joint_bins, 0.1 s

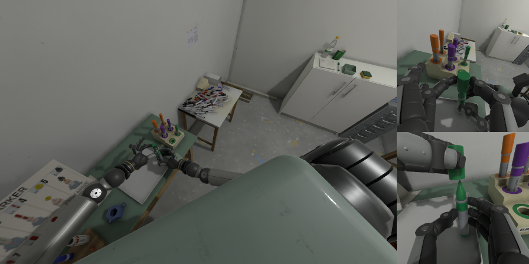R joints 2 21 -51 86 12 2 114, 524 26 73, 78 57 -24, 57 -82 -10, 15, tips 0 -17 144, 23 15 146, 0 16 146, -23 15 146. L joints 15 42 -50 102 -13 -3 134, 541 38 161, 56 -75 -36, -77 -63 11, 18, tips 0 19 145, 23 -77 145, 0 -16 146, -23 -77 146. Torso joints 889. Base. Camera 119 -30 805, 52 -25 -82, -43 -90 0

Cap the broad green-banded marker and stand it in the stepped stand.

128 128 128 127 128 129 128 1 128 128 128 128 128 128 128 127 127 128 128 128 128 127 128 127 128 128 128 5 128 128 128 128 128 128 128 128 128 128 128 128 128 128 128 128
